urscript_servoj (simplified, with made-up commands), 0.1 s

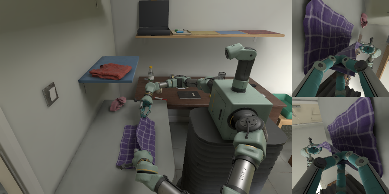R joints 57 59 -59 100 -74 59 -38, 519 -176 883, 21 85 -48, -65 -25 -72, 0, tips 0 -3 147, 7 4 149, -8 8 148. L joints 62 60 -68 103 -70 53 -36, 508 159 883, 19 -86 -48, 65 -26 72, 0, tips 0 5 149, 3 -5 148, -10 -6 148. Torso joints 265. Base. Camera 434 768 1543, 5 -88 -48, -100 -5 -2
right: servoj([0.9888, 1.0313, -1.0353, 1.7441, -1.2961, 1.0336, -0.6643])
right: rq_move(255)
right: set_thumb([0.000, -0.003, 0.147])
right: set_index([0.007, 0.004, 0.149])
right: set_middle([-0.008, 0.008, 0.148])
left: servoj([1.0866, 1.0476, -1.1914, 1.8010, -1.2272, 0.9265, -0.6299])
left: rq_move(255)
left: set_thumb([0.000, 0.005, 0.149])
left: set_index([0.003, -0.005, 0.148])
left: set_middle([-0.010, -0.006, 0.148])
set_torso([0.265])
set_base([0.000, 0.000, 0.0000])

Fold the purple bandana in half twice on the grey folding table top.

right: servoj([1.0452, 0.9761, -1.0754, 1.6347, -1.3015, 1.1210, -0.5663])
right: rq_move(187)
right: set_thumb([0.000, 0.023, 0.129])
right: set_index([-0.026, -0.016, 0.119])
right: set_middle([0.023, -0.013, 0.120])
left: servoj([1.1290, 0.9947, -1.2232, 1.6948, -1.2206, 1.0115, -0.5383])
left: rq_move(185)
left: set_thumb([0.000, -0.024, 0.128])
left: set_index([-0.028, 0.016, 0.118])
left: set_middle([0.022, 0.013, 0.120])
